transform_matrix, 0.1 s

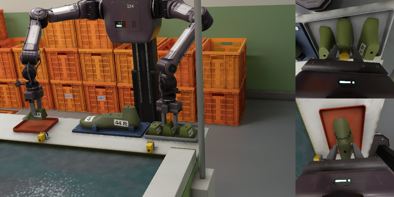R 523 -377 90, 0 0 -100, -100 -10 0, 47. L 481 323 50, 1 0 -100, 19 98 0, 45. Base. Camera 2092 846 825, -87 -34 -35, -33 94 -7
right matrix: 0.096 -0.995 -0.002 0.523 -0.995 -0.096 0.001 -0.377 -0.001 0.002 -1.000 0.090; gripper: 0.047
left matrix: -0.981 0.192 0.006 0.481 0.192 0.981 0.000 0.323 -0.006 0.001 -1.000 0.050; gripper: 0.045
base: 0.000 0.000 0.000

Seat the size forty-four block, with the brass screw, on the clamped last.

right matrix: 0.088 -0.996 0.006 0.523 -0.996 -0.088 0.000 -0.376 0.000 -0.006 -1.000 0.070; gripper: 0.037
left matrix: -0.982 0.191 0.007 0.482 0.191 0.982 0.001 0.324 -0.006 0.002 -1.000 0.079; gripper: 0.036
